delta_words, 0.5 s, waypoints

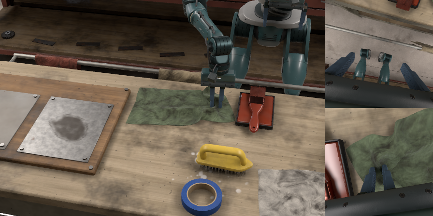R 159 1026 1196, -3 97 -22, -99 -1 12, 17. L 398 844 1403, 0 100 0, -98 0 22, 110. Camera 1902, -2 66 75, 100 2 0

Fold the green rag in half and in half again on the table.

R left 22 away 2 tipright 1 open 67 L right 0
